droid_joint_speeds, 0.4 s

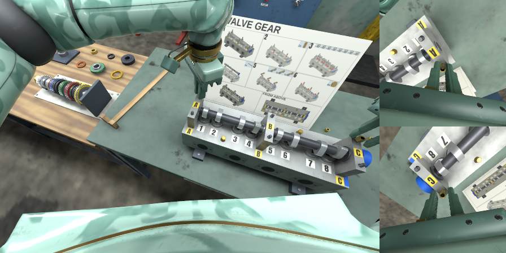R joints 65 110 -59 137 -112 97 -126, 275 -426 188, 0 1 -100, 81 58 0, 22. L joints 101 4 -90 89 128 -110 50, 440 -51 187, 0 0 -100, 94 33 0, 12. Torso joints 301. Base. Head -3 61. Camera 146 -4 518, 49 -3 -87, -6 -100 0

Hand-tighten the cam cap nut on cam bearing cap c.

[0.13, -0.02, -0.10, 0.00, -0.05, 0.06, 0.45, 1.00, -0.33, -0.02, 0.37, 0.02, -0.06, -0.52, -1.77, 1.00, 0.001, 0.000, 0.000, 0.000, 0.00, 0.00]
